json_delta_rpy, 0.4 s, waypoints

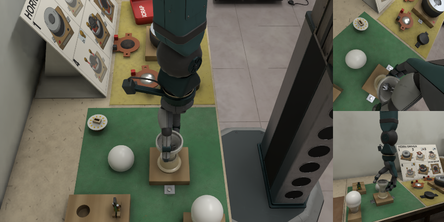R 342 290 90, 7 59 -80, -10 -79 -60, 63, tips 15 8 125, 21 86 126, 3 86 126. Camera 347 722 736, 0 -64 -77, -100 0 0

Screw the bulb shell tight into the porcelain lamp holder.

{"arm": {"position": {"x": -3.4, "y": -0.7, "z": 0.6}, "rotation": {"roll": 0.1, "pitch": 0.1, "yaw": 47.3}, "grip": 0.65, "thumb": {"thumb_x": -0.2, "thumb_y": 0.5, "thumb_z": 0.0}, "index": {"index_x": 0.0, "index_y": -0.6, "index_z": 0.0}, "middle": {"middle_x": 1.0, "middle_y": 0.0, "middle_z": 0.0}}}
